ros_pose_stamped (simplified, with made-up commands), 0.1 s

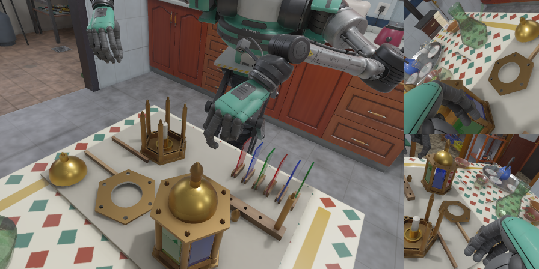R 453 -312 246, -2 27 -96, 89 44 10, 30, tips 15 24 124, 21 69 126, 4 69 125, -12 70 122, -28 72 109. L 600 88 197, 2 -3 -100, -85 52 -4, 33, tips 15 -22 124, 24 -70 125, 6 -71 125, -10 -40 66, -21 -39 59. Base. Camera 1015 194 515, -75 -28 -60, -41 91 10
right_pose: {position: {x: 0.4531, y: -0.3118, z: 0.2456}, orientation: {x: -0.519, y: -0.844, z: -0.109, w: 0.080}}
right_gripper: {position: 0.0302}
right_thumb: {thumb_x: 0.0150, thumb_y: 0.0241, thumb_z: 0.1241}
right_index: {index_x: 0.0210, index_y: 0.0693, index_z: 0.1257}
right_middle: {middle_x: 0.0041, middle_y: 0.0693, middle_z: 0.1253}
right_ring: {ring_x: -0.0124, ring_y: 0.0701, ring_z: 0.1217}
right_little: {little_x: -0.0276, little_y: 0.0720, little_z: 0.1093}
left_pose: {position: {x: 0.6003, y: 0.0885, z: 0.1969}, orientation: {x: -0.490, y: 0.871, z: -0.018, w: 0.003}}
left_gripper: {position: 0.0332}
left_thumb: {thumb_x: 0.0149, thumb_y: -0.0224, thumb_z: 0.1242}
left_index: {index_x: 0.0239, index_y: -0.0704, index_z: 0.1254}
left_middle: {middle_x: 0.0061, middle_y: -0.0708, middle_z: 0.1254}
left_ring: {ring_x: -0.0097, ring_y: -0.0401, ring_z: 0.0659}
left_little: {little_x: -0.0209, little_y: -0.0389, little_z: 0.0593}
base: {forward: 0.0000, left: 0.0000, turn_left: 0.000}

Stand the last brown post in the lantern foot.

right_pose: {position: {x: 0.4530, y: -0.3117, z: 0.2455}, orientation: {x: -0.520, y: -0.844, z: -0.109, w: 0.080}}
right_gripper: {position: 0.0297}
right_thumb: {thumb_x: 0.0151, thumb_y: 0.0247, thumb_z: 0.1243}
right_index: {index_x: 0.0210, index_y: 0.0694, index_z: 0.1257}
right_middle: {middle_x: 0.0041, middle_y: 0.0692, middle_z: 0.1254}
right_ring: {ring_x: -0.0124, ring_y: 0.0705, ring_z: 0.1218}
left_pose: {position: {x: 0.6101, y: 0.1430, z: 0.1925}, orientation: {x: -0.491, y: 0.871, z: -0.015, w: 0.001}}
left_gripper: {position: 0.0334}
left_thumb: {thumb_x: 0.0151, thumb_y: -0.0227, thumb_z: 0.1242}
left_ring: {ring_x: -0.0098, ring_y: -0.0403, ring_z: 0.0651}
left_little: {little_x: -0.0207, little_y: -0.0388, little_z: 0.0592}
base: {forward: 0.0001, left: 0.0001, turn_left: 0.000}
